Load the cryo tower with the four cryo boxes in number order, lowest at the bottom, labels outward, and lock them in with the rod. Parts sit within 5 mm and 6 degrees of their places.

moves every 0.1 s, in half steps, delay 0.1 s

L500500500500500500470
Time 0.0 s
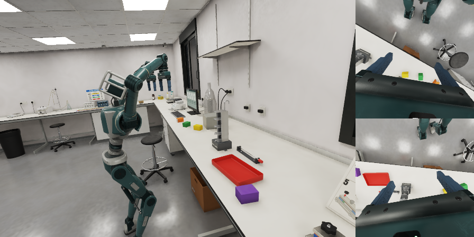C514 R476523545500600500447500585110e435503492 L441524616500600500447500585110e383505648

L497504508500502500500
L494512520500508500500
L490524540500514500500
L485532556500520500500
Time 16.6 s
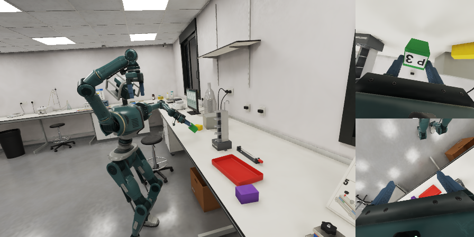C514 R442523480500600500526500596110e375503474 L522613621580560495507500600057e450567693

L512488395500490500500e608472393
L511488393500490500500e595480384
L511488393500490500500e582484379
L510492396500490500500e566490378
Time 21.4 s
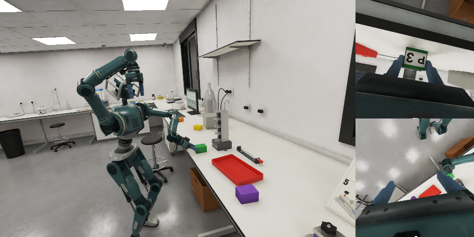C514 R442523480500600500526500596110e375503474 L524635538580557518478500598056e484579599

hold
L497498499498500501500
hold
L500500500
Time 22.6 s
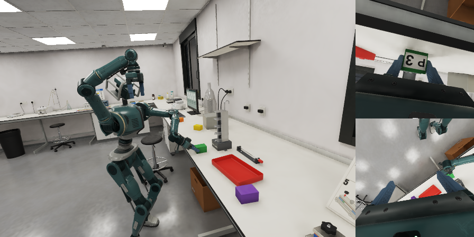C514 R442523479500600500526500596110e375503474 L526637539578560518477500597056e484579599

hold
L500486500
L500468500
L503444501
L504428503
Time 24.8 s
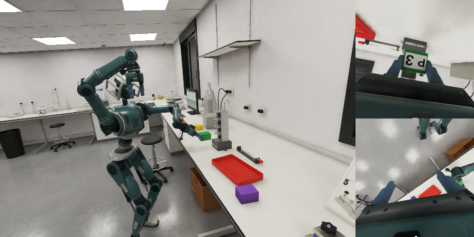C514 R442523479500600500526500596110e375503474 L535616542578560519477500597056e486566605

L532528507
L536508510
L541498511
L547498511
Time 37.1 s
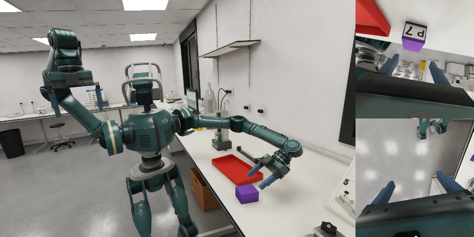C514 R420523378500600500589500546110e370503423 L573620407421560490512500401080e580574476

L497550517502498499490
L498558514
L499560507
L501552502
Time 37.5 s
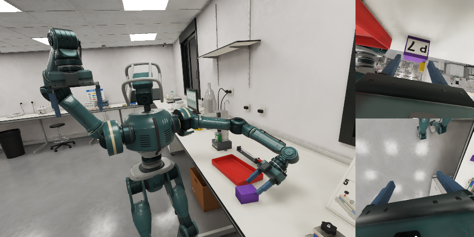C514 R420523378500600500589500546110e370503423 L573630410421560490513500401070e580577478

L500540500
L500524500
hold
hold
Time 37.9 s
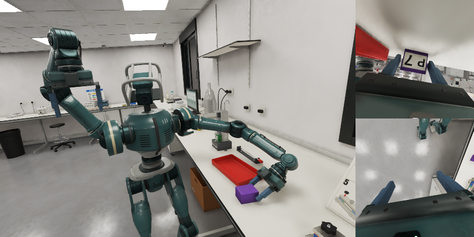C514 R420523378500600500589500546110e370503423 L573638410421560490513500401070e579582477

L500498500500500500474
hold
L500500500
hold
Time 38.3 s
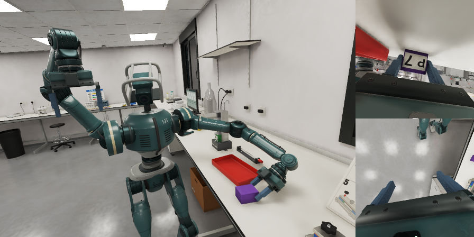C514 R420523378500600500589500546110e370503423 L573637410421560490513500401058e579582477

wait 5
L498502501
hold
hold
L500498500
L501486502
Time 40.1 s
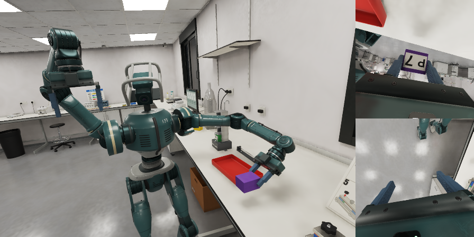C514 R420523378500600500589500546110e370503423 L571616404425561474534501406056e582572486

L491468462498460501500
L492468464498460501500e506482531
L494470463500462500500e503482525
L495474467500462500500e500482522
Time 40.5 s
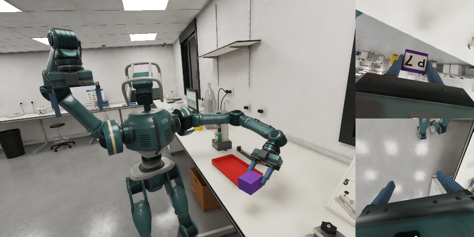C514 R420523378500600500589500546110e370503423 L569609395436560453559500420056e583570492

L496476469500462500500
L500476471498462501500
L502478472498462501500
L504482476500462500500
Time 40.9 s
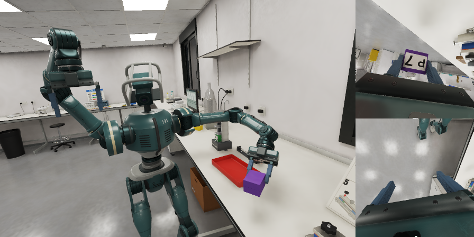C514 R420523378500600500589500546110e370504423 L568604389452560436579500439056e584566497

L504482476500462500500
L505482478500462500500
L507486481500462500500
L507488483500462500500
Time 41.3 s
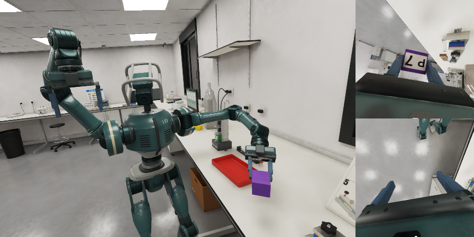C514 R420523378500600500589500546110e370504423 L569601384471560426593499464056e584563499

L508488485501460502500e496462495
L507490488501460502500
L506490490500462500500
L508494494500462500500
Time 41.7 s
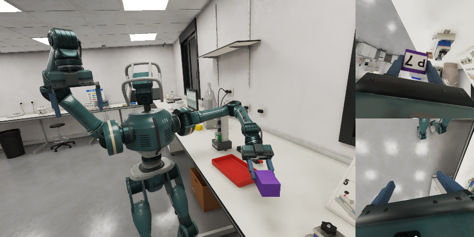C514 R420523378500600500589500546110e370503423 L571599381493560421600500491056e583556498

L511494495500462500500
L512496497500460500500
L509494500500460500500
L508496503498460501500
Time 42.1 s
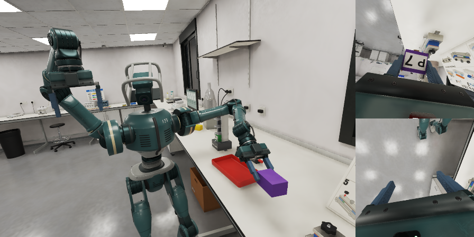C514 R420523378500600500589500546110e370503423 L573598380516561422598500519056e582553495

L509500505498460501500
L506504508500462500500e494492469
L503504512500462500500e491484467
L502506514500462500500
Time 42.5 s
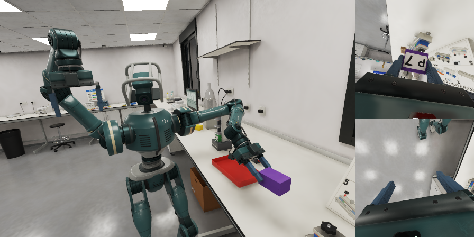C514 R420523378500600500589500546110e370503423 L574598381537560429589500546056e581552489

L502508514500462500500
L501510517500462500500
L500510518500460500500
L498510519500460500500
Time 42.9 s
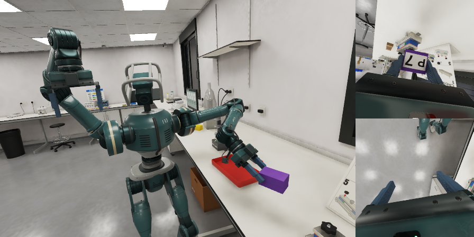C514 R420523378500600500589500546110e370504423 L575600385555560442572500569056e579550482

L498510519500462500500
L499512521500462500500
L497514521500462500500e481496456
L496512520502466499500
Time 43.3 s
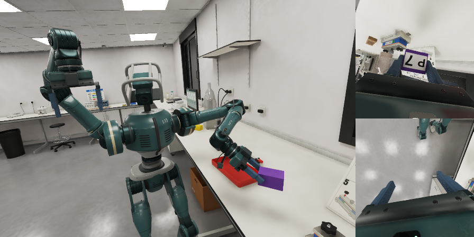C514 R420523378500600500589500546110e370504423 L574602389569560460550501587056e576550473

L495510518501472497500
L498508514500480500500
L498506510500486500500
L500502504500492500500
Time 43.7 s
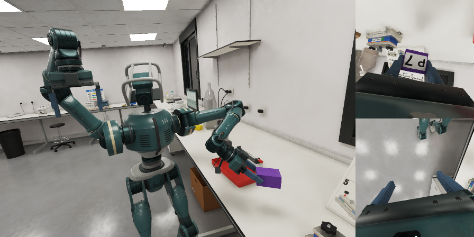C514 R420523378500600500589500546110e370504423 L573604392575560474533500595056e573550466

L498500501
hold
hold
B499500501
B492499506
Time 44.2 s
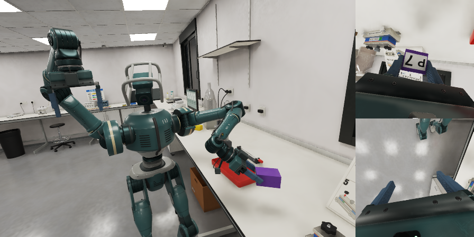C514 R420523378500600500589500546110e370504423 L573604392576560476530500595056e573550465

B480496515
L499496503499500498500 B465493526
B453491535
B445489542
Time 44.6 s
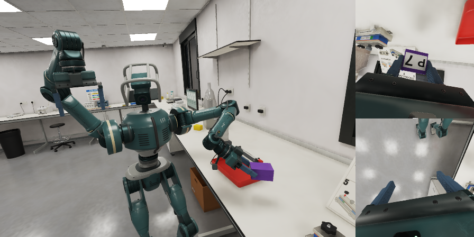C514 R419523384500600501586500551110e368504426 L572604407577560480525500597056e569550476

L499500503 B440487546
B439487547
B443488544
B450490539
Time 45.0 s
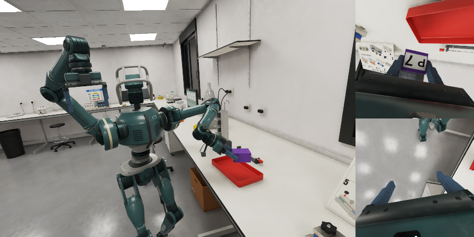C514 R416523401500600500579500562110e360504435 L564604444579560490512500599056e553550510

B460492531
B473495521
B487498510
B492500506
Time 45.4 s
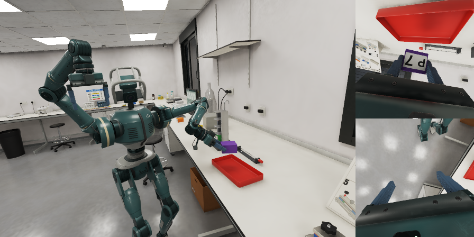C514 R412523411500600500573500568110e354504441 L557604466580560496504500600056e538550534

B484501512
B469502524
B454503534
B444504542
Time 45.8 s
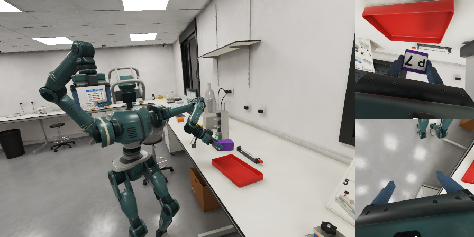C514 R413524417500600501570500571110e352504444 L554605479580560501499500600056e533551544

B439504546
B438503547
B441503544
B447503540
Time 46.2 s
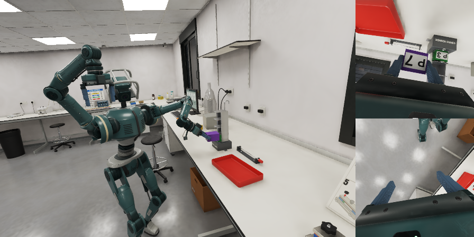C514 R410523438500600500560500580110e347504456 L542604518579560511486500599056e513551578

B458503532
B471502523
B486501511
hold
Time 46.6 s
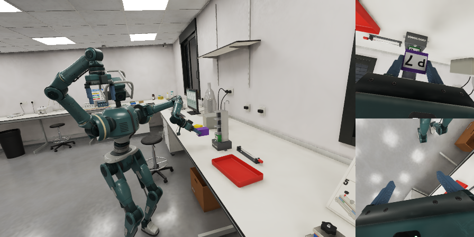C514 R406523451500600500553500585110e341504464 L531604542578560518478500597056e495550602

hold
hold
hold
hold
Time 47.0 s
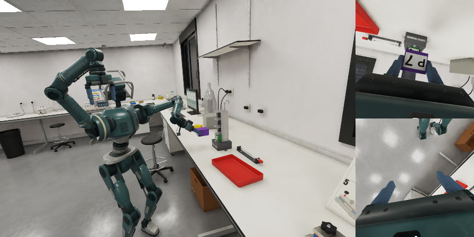C514 R407523450500600500553500585110e341504464 L531604541578560518477500597056e494550603

hold
hold
L512506503
L527510505
L537510507500498500500
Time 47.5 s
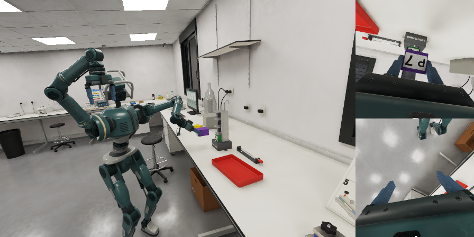C514 R407523450500600500553500585110e341504464 L532605542578560518477500597056e494551603

L539506508
L539502508497500499500
L537500509
L540498510
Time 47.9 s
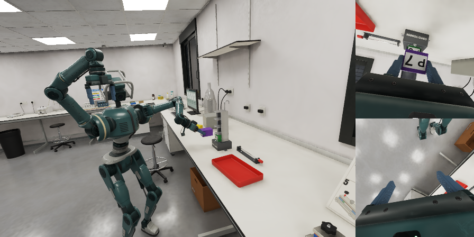C514 R407523450500600500553500585110e341504464 L540606543578560519476500597056e494553605

L547498511
L555500514e500500504
L562500515
L567498515
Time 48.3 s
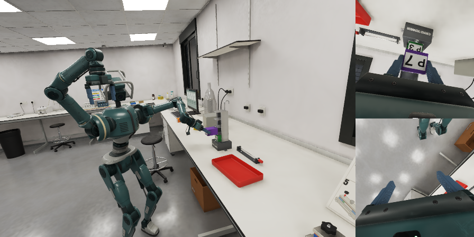C514 R407523450500600500553500585110e341503464 L550606546578560518477501597056e494553607

L567500515
L557500513
L545500510
L530500508
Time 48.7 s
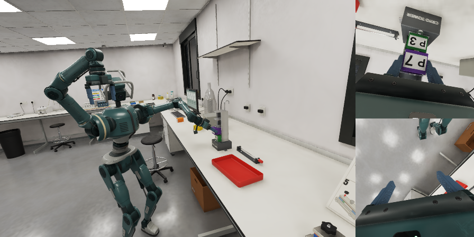C514 R407523450500600500553500585110e341503464 L564607549578560518476501597056e495555607

L520500506
L512498501
L504498500
hold
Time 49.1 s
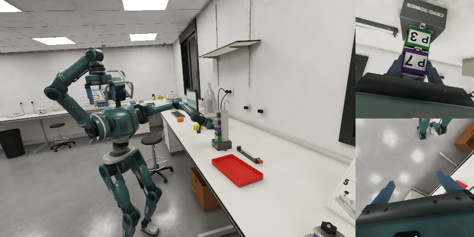C514 R406523450500600500553500585110e341503464 L568607550578560518477501597056e495556606

hold
L501500502500500500515
L500500500500500500510
hold
hold
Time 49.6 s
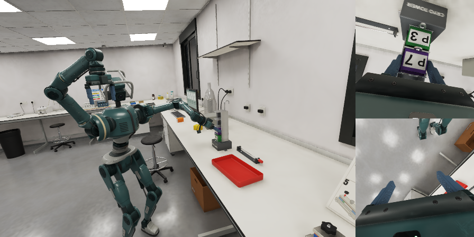C514 R407523450500600500553500585110e341503464 L569607550578560518477501597067e495556606

L492500497502500499514
L478500495
L456500492500500500500e497488504
L437500488e496486506
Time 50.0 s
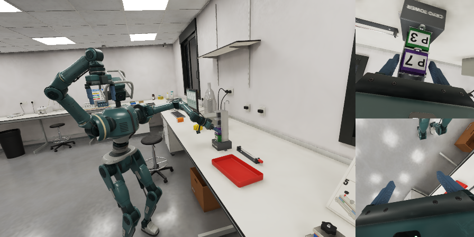C514 R407523450500600500553500585110e341503464 L567607550578560518477500597080e495556606

L429502505500504500500e494490529
L438506541500510500500e488496572
L457508578501516502500e478504603
L476510598501520502500e465512625
